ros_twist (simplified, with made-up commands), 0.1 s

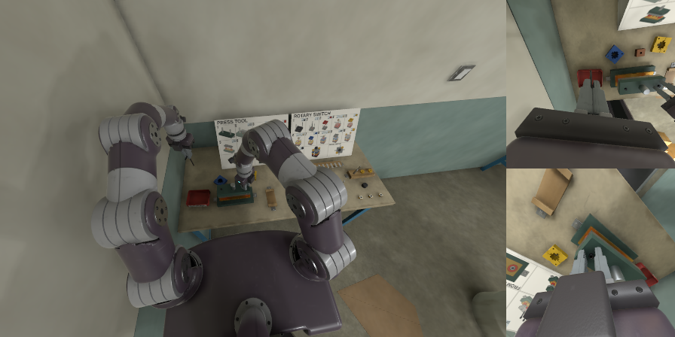R 430 -28 128, -1 0 -100, -75 66 1, 18. L 544 220 278, 1 0 -100, -31 -95 -1, 4. Camera 15 -9 883, 56 -8 -82, -14 -99 0

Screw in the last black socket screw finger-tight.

right_twist: {linear: {x: 0.000, y: -0.002, z: -0.004}, angular: {x: 0.00, y: 0.00, z: 2.06}}
right_gripper: {position: 0.018}
left_twist: {linear: {x: 0.000, y: 0.000, z: 0.000}, angular: {x: 0.00, y: 0.00, z: 0.00}}
left_gripper: {position: 0.000}
